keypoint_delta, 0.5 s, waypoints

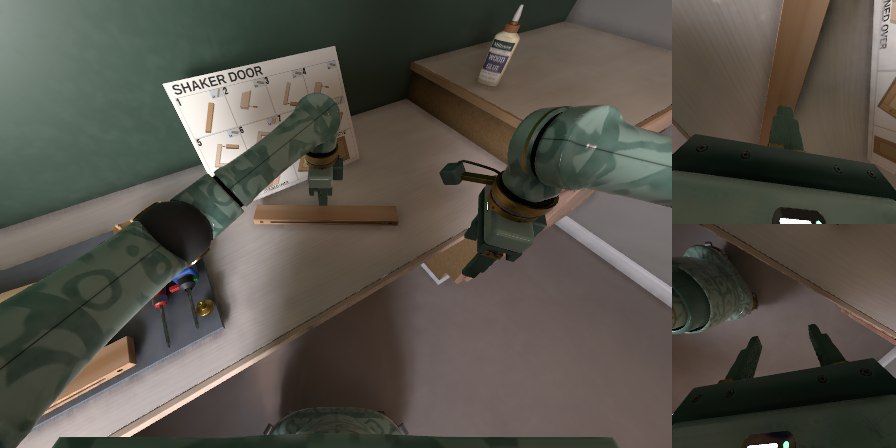R 230 367 220, 0 100 1, 34 0 94, 66. L -31 446 410, 0 100 1, 1 -1 100, 0. Base. Head 0 53. Camera 1270, 0 80 60, 100 0 0

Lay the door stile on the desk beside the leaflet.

R500500500 L507497496502499571499500427 B500500500
